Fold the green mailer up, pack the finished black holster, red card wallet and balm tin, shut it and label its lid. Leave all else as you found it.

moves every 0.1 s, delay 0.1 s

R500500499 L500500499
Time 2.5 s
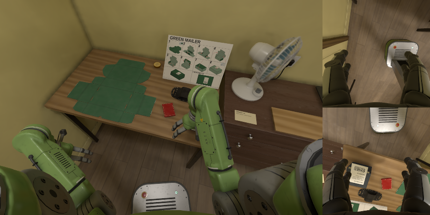C556 R533650318500600500400500494126t518426647i518574647m482574647r482426647e549612247 L397670294500600500600500506126t518574647i518426647m482426647r482574647e451629243

hold
hold
L501499500
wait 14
R498501502 L501499500500501500500t500499500i500501500m500501500r500499500
R486507514500500501500t500506500i500494500m500494500r500506500 L505499504500508500500t500494500i500506500m500506500r500494500
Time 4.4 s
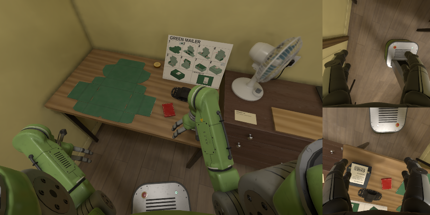C556 R533650318500600500400500494126t518426647i518574647m482574647r482426647e549612247 L397670294500600500600500506126t518574647i518426647m482426647r482574647e451629244

R474515527500500502500t500512500i500489500m500489500r500511500 L510499508500515500500t500488500i500512500m500512500r500488500
R467519534500500502500t500511500i500489500m500489500r500511500 L513499510500519500500t500489500i500512500m500512500r500488500
R465519535500500503500t500509499i500489499m500489499r500511499e487510536 L514499511500519499500t500491500i500511500m500511500r500489500
R465519535501500503500t500506500i500489500m500489500r500511500e486507535 L514500511500519499500t500494500i500511500m500511500r500489500
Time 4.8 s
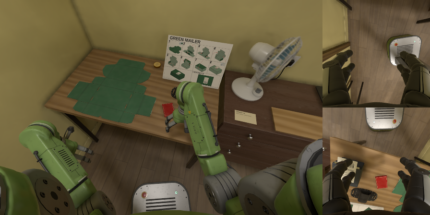C556 R522656330498600499400498494108t518438647i518562647m482562647r482438647e546616258 L402669298500600500599500484107t518562647i518439647m482439647r482561647e451628243

R465519534501500503500t500505500i500489500m500489500r500511500 L513499510501519499500t500495500i500511500m500511500r500489500
R465518534501500503500t500506500i500488500m500488500r500512500 L513499509501519499500t500495500i500511500m500511500r500489500
R468516532502500503500t500507500i500489498m500489498r500511498 L513498509501519499500t500493499i500511497m500511497r500489497
R480510520t500508500i500489493m500489493r500511493 L513499510500519500500t500492500i500511493m500511493r500489493
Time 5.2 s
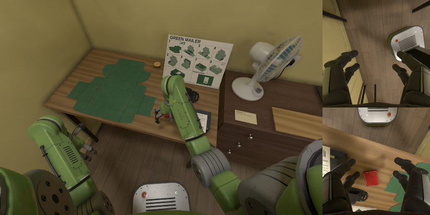C556 R507664345495600498400495494087t518445647i518549647m482549647r482451647e539618274 L407669302501600500590499457088t518555647i518451647m482451647r482549647e451627243

Rt500508500i500495497m500495497r500505497 L513499510500519500500t500491500i500505497m500505497r500495497
R500500499t500508498i500496496m500496496r500504496 L514498510501519499500t500491498i500503496m500503496r500497496
Rt500509494 L514498509501519499500t500491494i500501498m500501498r500499498
R501499499500500501500t500500501i500494498m500494498r500506498 L514498510501519499500t500500501i500507498m500507498r500493498
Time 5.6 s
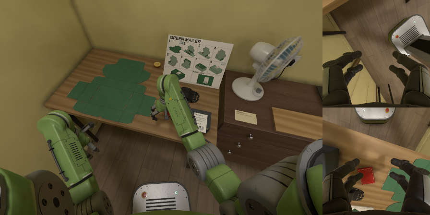C556 R504666348494600500400494494068t518456646i518540642m482540642r482460642e537620278 L413668307502600500574499433067t518543646i518460641m482460641r482540641e451626243

Rt500509501i500485496m500485496r500515496 L513499510501519499500t500493501i500514496m500514496r500486496e499495503
R500500500t500503497i500501500m500501500r500499500 L513499511501519500500t500498497i500500499m500500499r500500499e499495503
Rt500509496i500495499m500495499r500505499 L513499510501519500500t500493497i500503500m500503500r500497500e498497503
Rt500510496i500491498m500491498r500509498e500501500 L513499510501519499500t500491496i500507499m500507499r500493499e498497504
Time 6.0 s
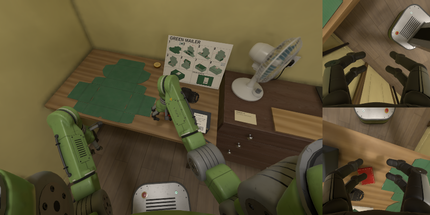C556 R504667348493600499400493494054t518463643i518533640m482533640r482467640e537620278 L419669312502600500552499415054t518538643i518467639m482467639r482533639e450625244

Rt500498498i500505500m500505500r500494500 L513498510501519499500t500502498i500495501m500495501r500505501
Ri500509501m500509501r500491501 L514498510501519500500
L514499509501519500500t500506499
L513499510501519499500
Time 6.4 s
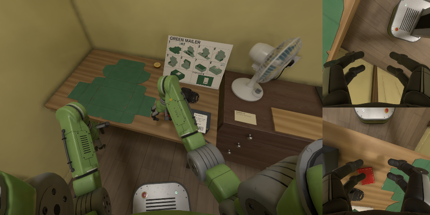C556 R504667348493600499400493494057t518463640i518536640m482536640r482464640e537621278 L424669316503600500526500403058t518538640i518464640m482464640r482536640e450624246

Rt500499500 L513498510501518499500
L513498510501519499500
L513499510501519500500
L514499510501519500500
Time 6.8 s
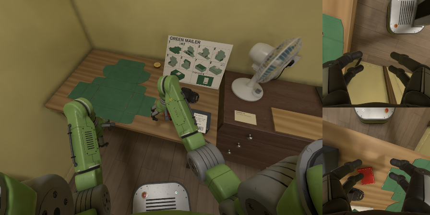C556 R504667348493600499400493494061t518461640i518539640m482539640r482461640e537621278 L430669321504600500498500400061t518539640i518462640m482462640r482538640e449624248

L514498510501519499500
L513498510501519499500
L513498510501519500500
L513499510501519500500
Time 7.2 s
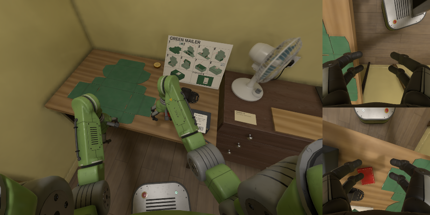C556 R504667348493600500400493494062t518461640i518539640m482539640r482461640e537621278 L435669326504600500470501405061t518539640i518462640m482462640r482538640e449623251

L513498510501518499500
L514499510501519499500
L514498510501519499500
L513498510502519499500
